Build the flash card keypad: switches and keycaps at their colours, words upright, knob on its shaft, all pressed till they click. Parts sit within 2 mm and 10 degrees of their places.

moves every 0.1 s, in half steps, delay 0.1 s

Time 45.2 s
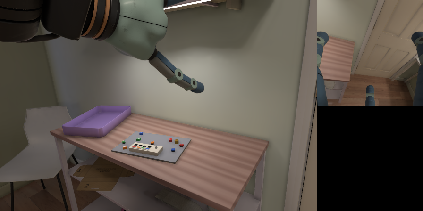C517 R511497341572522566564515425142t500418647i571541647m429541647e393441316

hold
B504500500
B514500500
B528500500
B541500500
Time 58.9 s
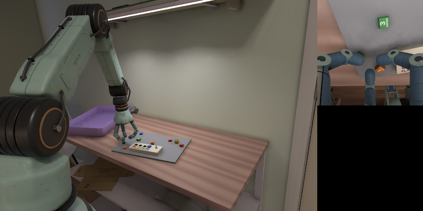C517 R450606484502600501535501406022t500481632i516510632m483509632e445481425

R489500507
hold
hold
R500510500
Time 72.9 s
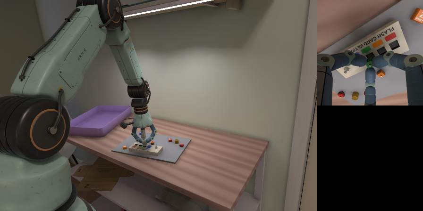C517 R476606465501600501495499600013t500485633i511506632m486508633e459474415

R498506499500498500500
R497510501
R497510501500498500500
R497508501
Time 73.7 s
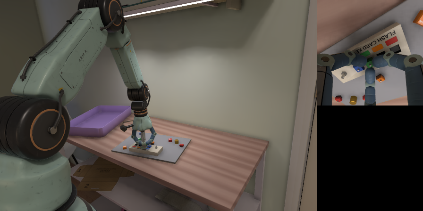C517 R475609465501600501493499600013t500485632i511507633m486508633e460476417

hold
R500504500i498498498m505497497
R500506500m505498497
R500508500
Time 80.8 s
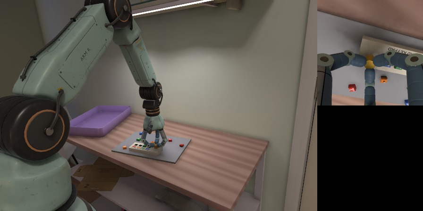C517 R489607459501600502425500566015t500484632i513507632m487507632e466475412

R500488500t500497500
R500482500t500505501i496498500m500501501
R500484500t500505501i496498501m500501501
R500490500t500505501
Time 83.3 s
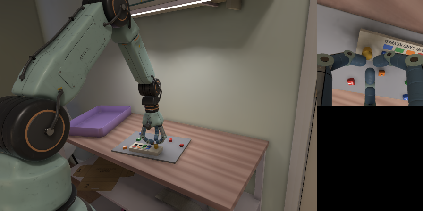C517 R487603465501600501425500567020t500481633i515508633m484509632e464476414

R484508565500504500500
R488514550500504500500
R494514531
R497510514
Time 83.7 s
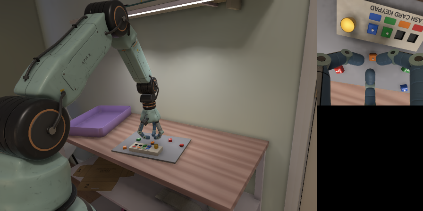C517 R484605477501600501427500569023t500481632i517510633m483510633e463482420

hold
hold
hold
R500510500
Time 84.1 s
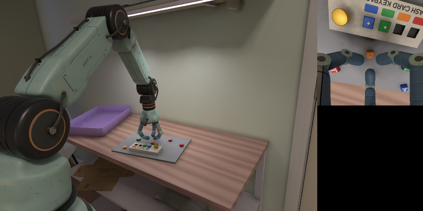C517 R484606478501600501427500569023t500481632i517510633m483510633e463482421

R500520500
R498524499500502500500
R498522499
R499518502
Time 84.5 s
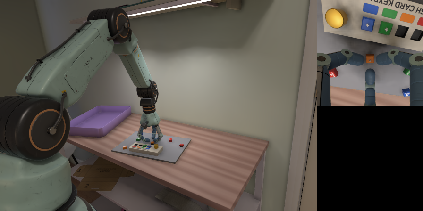C517 R484611478501600501428500569023t500481632i517510633m483510633e463485422

R499510502t500506500i495498500m504497500
R500506500
Ri495497500m504497500
R501502498t500504500i495497500m505498500
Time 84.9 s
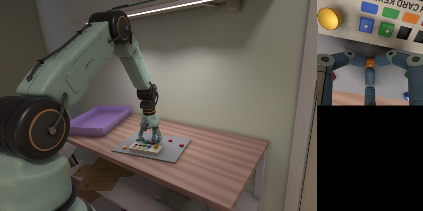C517 R484612478501600501428500569015t500485633i514508633m487507633e463486423

Rt500499500i500499499m505498500
R500502500m505498500
Rt500502498i496497497m502499498
Rt500504497i493496496m504498496
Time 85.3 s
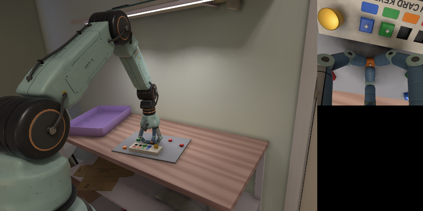C517 R484612478501600501428500569013t500485633i514508633m490506633e463486423

R499496497
R498488499500498500500t500504498
R497474498501488498500t500503498i495497497m503499498
R491464495500474500500
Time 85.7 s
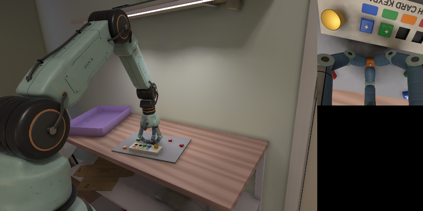C517 R483609478502600501425500566013t500485633i514508633m489506632e463484422

R484468488500448500500
R476478482500426500500
R472488477499414502500
R470496476497408501500t500504498i494496496
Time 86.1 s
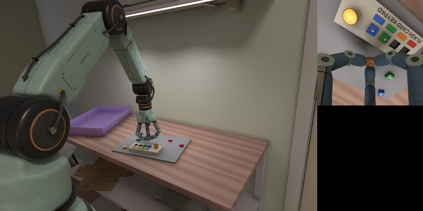C517 R479604474501600502403501523013t500485633i514508633m489506632e460478418

R469500478498406499500
R471500479500408500500
R475502479499420502500m504499498
R479504484497438501500
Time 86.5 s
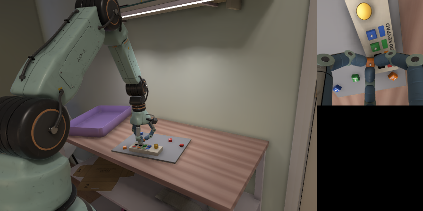C517 R472605469501600502412502453013t500485633i514508633m489506632e457475417

R487506490498462499500
R495506497500482500500m503498499
R499504497m502499499
Rt500503498i495496496
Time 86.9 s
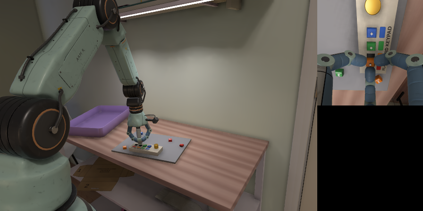C517 R470606468501600501419502442013t500485633i513508633m489506633e457475417

R500500500
hold
hold
R500504500500502500500
R500508500500504500500
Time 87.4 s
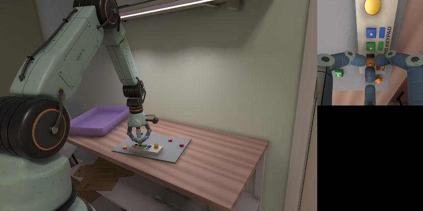C517 R470606468501600501418502442013t500485633i513508633m489506633e457475417

R500510500i494496496
R500510500
R500510500
R500510500
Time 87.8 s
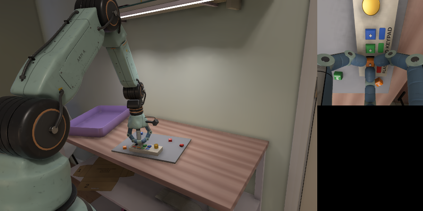C517 R470608468501600501418502443013t500485633i513508633m488507633e457476418

hold
hold
hold
R500504500
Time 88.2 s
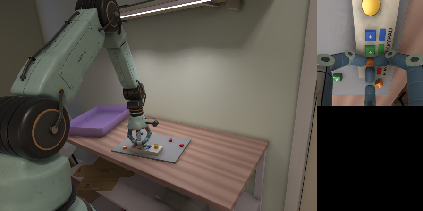C517 R470609468501600501418502443013t500485633i513508633m489507633e457476418

R500508500
R500510500
R500510500t500504498
Rt500504498
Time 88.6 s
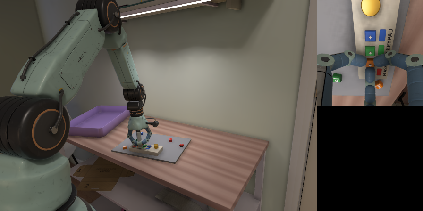C517 R471609468501600502418502443013t500485632i513508632m488507632e457477419

Rm503498499
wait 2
R499504502
R499500502t500503498i496497497
Rt500501499i498499499m501499499
R500498500t500499500i501501500m499501500
R500494500t500497500i503502500m497502500
R502488501500502500500t500496500i504502500m496502500
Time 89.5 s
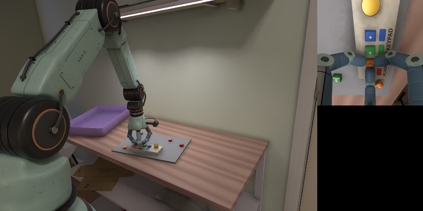C517 R470608468501600501418502443016t500483632i514509633m487508633e457476418

R516480500500504500500m495502500
R535474499500506500500
R565480498500510500500m498501500
R591490498500514500500
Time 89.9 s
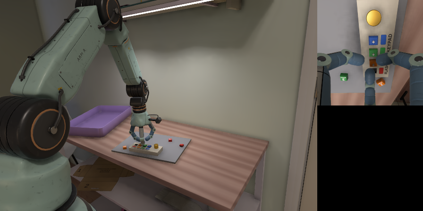C517 R478604468501600502415502448022t500481632i517510633m483509633e460475415

R603498496500518500500
R610500496500520500500
R610502496500518500500
R607502498501518498500
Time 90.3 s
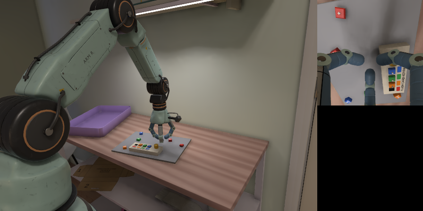C517 R502604467501600501409501460023t500481632i517510633m483509633e471480414

R591506498501516498500
R570510498500512500500
R538512498500506500500
R514510499
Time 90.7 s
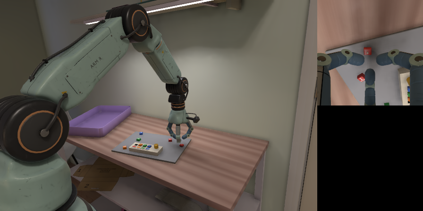C517 R517605467500600501405501468023t500481632i517510633m483509633e479486414

hold
R500502500
hold
hold
R500510500
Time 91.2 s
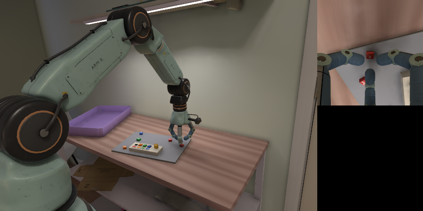C517 R518606467501600502405501468023t500481632i517510633m483509633e479487414

R500518500500502500500
R498522499
R500522500
R500518500
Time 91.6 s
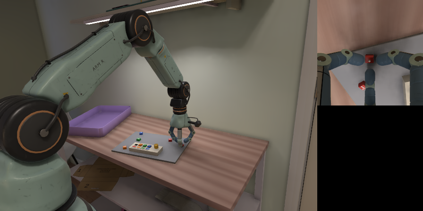C517 R518611467501600501405501469023t500481632i517510633m483509633e480489415

R500512500t500505500i496497500m504498500
R500506500
Rt500505500i496497500m504498500
Rt500499500i495497500m504498500
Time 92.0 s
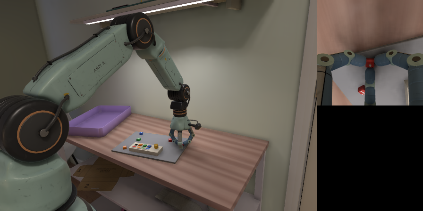C517 R518612467501600502405501469015t500485633i514508633m487508633e480490415

Ri500500499m504498500
R500502500i500500499m504497500
R500502500t500502499i497498498m502499498
Rt500504498i495497497m503499497
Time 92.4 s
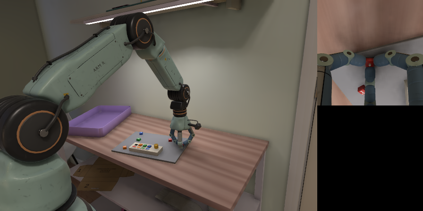C517 R517612467501600502405501469013t500484632i513507633m489506632e480490415

Ri494497497m503499497
R496498500t500503499i496498498m502499499
R488494500500498500500
R466482504500494500500
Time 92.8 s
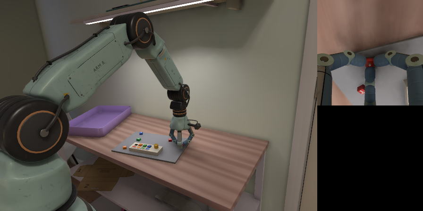C517 R517612467501600502405501468013t500484633i513508633m489506632e480489415

R435466505500490500500i496497497
R410460509501488498500
R395468507498486499500
R385478508497484501500t500503498
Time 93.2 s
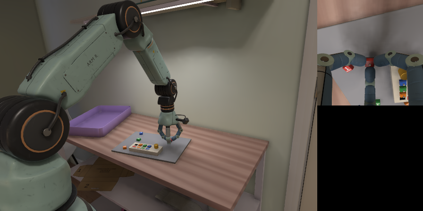C517 R498605468502600502408502460013t500484633i513508633m489506632e470480415

R385490508500484500500i495496497
R388496508500486500500i495496496m503499498
R392500508499486502500t500504498
R411502507499488502500
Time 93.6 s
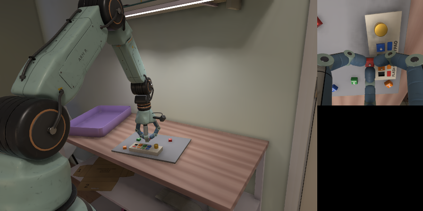C517 R474603470502600502413502450013t500484633i513508633m489506632e457474416

R440508505499492502500
R467512502
R486512501502498501500
R497508501
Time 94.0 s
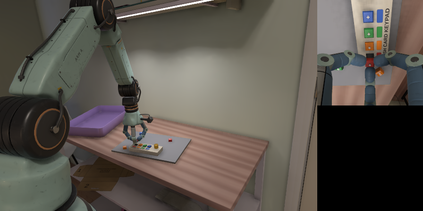C517 R465605470501600502415502447013t500484633i513508633m489506632e454475418

hold
hold
hold
R500502500500498500500
R500506500500496500500
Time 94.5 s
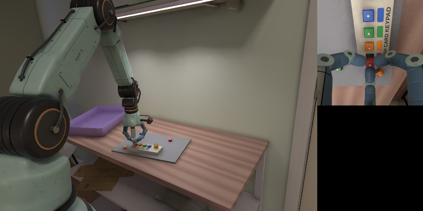C517 R465606470501600502416502446013t500484633i513508633m489506632e454475418

R500510500500496500500
R500510500
R500510500500498500500
R500510500t500504497i494495495m502499499
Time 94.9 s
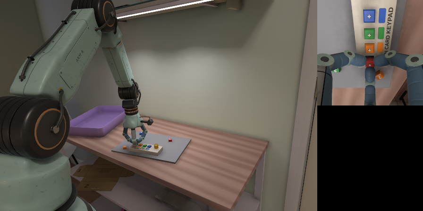C517 R465608470501600502417502444013t500484633i513508633m489506632e454476419

hold
R500504500
R500502500
hold
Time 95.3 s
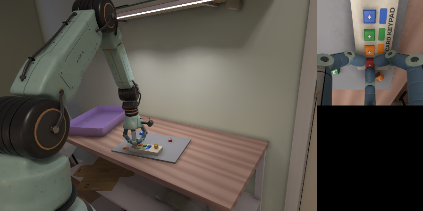C517 R465609470501600502417502444013t500484633i513508633m489506632e454477420

hold
R500504500
R500506500
R500508500
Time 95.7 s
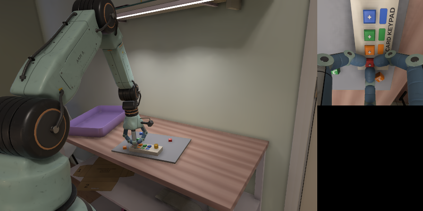C517 R465609470501600502417502444013t500484632i513508633m489506632e454477420

R500510500
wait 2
R500504500
R500500500t500503498i496496497m502500500
R500498500t500501499i498499499m501500500
R500496500t500499500i501501500m499501500
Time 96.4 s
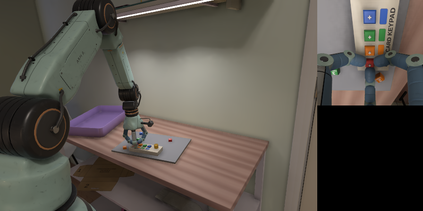C517 R465609470501600502417502444013t500484632i513508632m489506632e454477420

R500492500t500497500i503502500m497502500
R501488503t500495500i505503500m495502500
R500484512i504502500m494503500
R502482529i503501500
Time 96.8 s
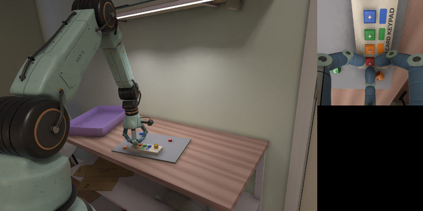C517 R465607471501600502417502444020t500481632i516510632m486508632e454476419

R505488560498502499500
R508496592500504500500m498501501
R509502611500504500500t500500501
R507502617500504500500
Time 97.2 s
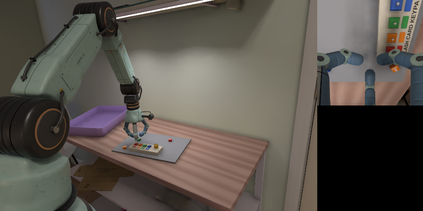C517 R466605486501600502416502446025t500479632i518510632m482510632e453485426

R506504602
R506504584503502499500
R504506550503502499500
R503506523
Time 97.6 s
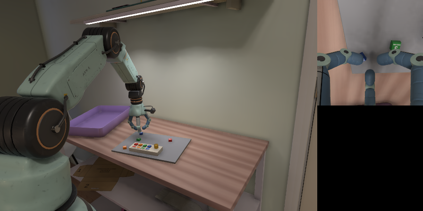C517 R468606507501600501415502447026t500479633i518510632m482510633e453500433

R501504507
R501502503
hold
hold
